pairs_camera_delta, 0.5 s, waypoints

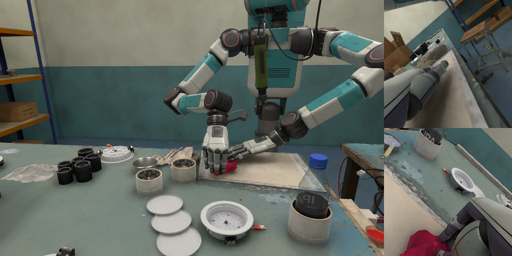R 89 129 749, 1 96 29, -13 29 -95, 9, tips 15 25 122, 21 49 119, 4 50 123, -13 48 120, -28 52 107. L 196 140 883, -22 92 33, 97 22 5, 26, tips 56 -104 74, 26 -140 93, 5 -150 97, -18 -141 93, -40 -120 81. Camera 1148, -1 -96 -30

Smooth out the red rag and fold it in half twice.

R: position x=+0 y=+2 z=+1 rotation rx=+0.0 ry=-0.1 rz=+0.0 grip=-9 thumb thumb_x=+2 thumb_y=+23 thumb_z=-5 index index_x=-1 index_y=-8 index_z=-3 middle middle_x=+1 middle_y=-6 middle_z=-3 ring ring_x=+0 ring_y=+1 ring_z=+0 little little_x=+0 little_y=-2 little_z=-1 | L: position x=+1 y=+4 z=+2 rotation rx=+0.4 ry=+0.2 rz=-1.4 grip=-15 thumb thumb_x=+0 thumb_y=+0 thumb_z=-1 index index_x=+0 index_y=+0 index_z=+0 middle middle_x=+0 middle_y=+9 middle_z=+9 ring ring_x=+0 ring_y=+2 ring_z=+1 little little_x=+0 little_y=+0 little_z=+0
